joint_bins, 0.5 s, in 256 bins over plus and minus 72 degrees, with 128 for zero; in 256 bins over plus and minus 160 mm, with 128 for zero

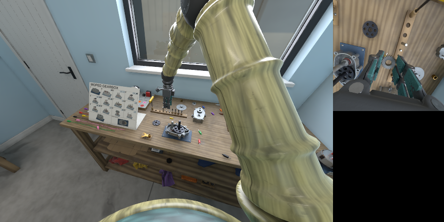R joints 138 -9 3 90 6 -46 119, 824 -107 132, 2 0 -100, 91 -42 2, 35. Torso joints 618. Base. Camera 136 -11 618, 78 -10 -62, -13 -99 0

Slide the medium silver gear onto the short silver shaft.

148 129 132 160 130 141 123 57 127 128 128 128
